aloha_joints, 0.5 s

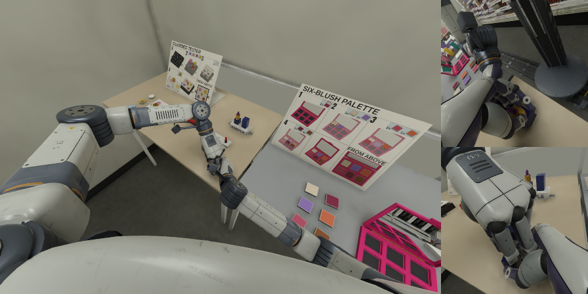R joints 16 14 -63 111 -20 -63 111, 453 102 16, 28 69 -67, 93 -37 0, 12, tips 16 28 124, 16 66 125, 7 45 62, -10 43 56, -22 42 51. L joints 76 35 -94 89 116 -78 -95, 454 103 53, 1 -1 -100, 79 61 0, 12, tips 22 -34 123, 23 -61 125, 5 -59 124, -10 -42 56, -22 -42 51. Torso joints 740. Base. Head 9 52. Camera 123 11 594, 61 9 -79, 15 -99 0
[1.324, 0.609, -1.636, 1.546, 2.032, -1.360, -1.663, 0.12, 0.022, -0.034, 0.123, 0.023, -0.061, 0.125, 0.005, -0.059, 0.124, -0.010, -0.042, 0.056, -0.022, -0.042, 0.051, 0.288, 0.248, -1.102, 1.932, -0.348, -1.106, 1.941, 0.13, 0.016, 0.028, 0.124, 0.016, 0.066, 0.125, 0.007, 0.045, 0.062, -0.010, 0.043, 0.056, -0.022, 0.042, 0.051, 0.740, 0.000, 0.000, 0.000, 0.154, 0.908]

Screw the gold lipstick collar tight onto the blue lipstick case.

[1.387, 0.407, -1.739, 1.411, 1.976, -1.676, -2.175, 0.00, 0.011, -0.058, 0.113, 0.021, -0.046, 0.119, 0.006, -0.051, 0.120, -0.010, -0.042, 0.056, -0.022, -0.042, 0.051, 0.293, 0.246, -1.102, 1.932, -0.339, -1.112, 1.935, 0.00, 0.016, 0.042, 0.120, 0.017, 0.052, 0.121, 0.007, 0.045, 0.062, -0.010, 0.043, 0.056, -0.021, 0.041, 0.051, 0.738, 0.000, 0.000, 0.000, 0.153, 0.908]
